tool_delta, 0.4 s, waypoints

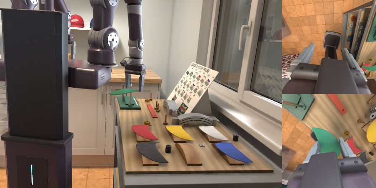R -16 283 1281, 1 100 -1, 88 -2 -47, 66. L -429 165 1480, 0 100 0, 99 0 -13, 94. Base. Camera 455, 1 24 97, 100 -6 0

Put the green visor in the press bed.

R558413479502501445490 L499501499500500500500 B500500500
